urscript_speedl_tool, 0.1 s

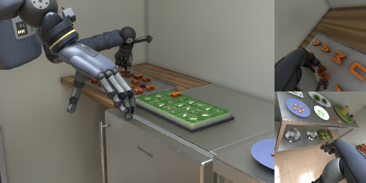R -76 259 714, 0 100 0, 98 0 -21, 96, tips 15 -12 123, 21 106 124, 4 106 125, -13 107 122, -28 104 102. L -54 466 1783, 0 100 0, 22 0 -98, 19, tips 15 -23 124, 16 -70 125, 6 -43 72, -10 -40 64, -21 -39 57. Base. Camera 510, 0 30 95, 100 2 0

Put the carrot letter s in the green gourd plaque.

speedl(in_tool([0.000, 0.000, 0.000, 0.00, 0.00, 0.00]), a=5) # right
rq_move(0) # right
set_thumb([0.000, 0.000, 0.000]) # right
set_index([0.000, 0.000, 0.000]) # right
set_middle([0.000, 0.000, 0.000]) # right
set_ring([0.000, 0.000, 0.000]) # right
set_little([0.000, 0.000, 0.000]) # right
speedl(in_tool([0.070, 0.155, -0.086, 0.00, 0.00, 0.70]), a=5) # left
rq_move(245) # left
set_thumb([0.000, 0.000, 0.000]) # left
set_index([0.000, 0.000, 0.000]) # left
set_middle([0.000, 0.000, -0.010]) # left
set_ring([0.000, 0.000, 0.000]) # left
set_little([0.000, 0.000, 0.000]) # left
set_base([0.000, 0.000, 0.00])
